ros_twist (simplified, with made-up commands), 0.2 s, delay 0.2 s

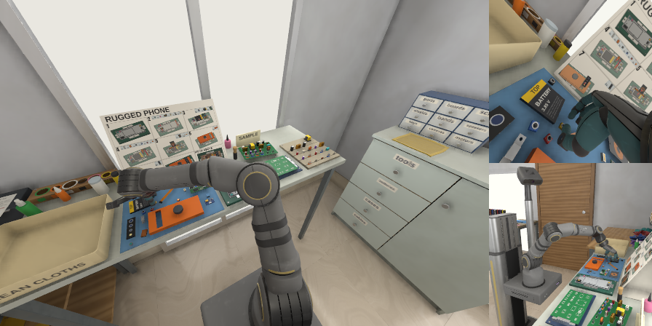R 504 242 867, 0 0 -100, 100 -6 0, 5, tips 15 27 91, 15 52 92, 6 36 62. Base. Camera 16 120 1351, 69 -35 -63, -46 -89 0

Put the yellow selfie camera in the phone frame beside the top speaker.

twist: {linear: {x: -0.001, y: -0.001, z: -0.028}, angular: {x: 0.00, y: 0.00, z: -0.02}}
gripper: {position: 0.005}
thumb: {thumb_x: 0.000, thumb_y: 0.000, thumb_z: 0.000}
index: {index_x: 0.000, index_y: 0.000, index_z: 0.000}
middle: {middle_x: 0.000, middle_y: 0.000, middle_z: 0.000}
cmd_vel: {linear: {x: 0.000, y: 0.000}, angular: {z: 0.00}}
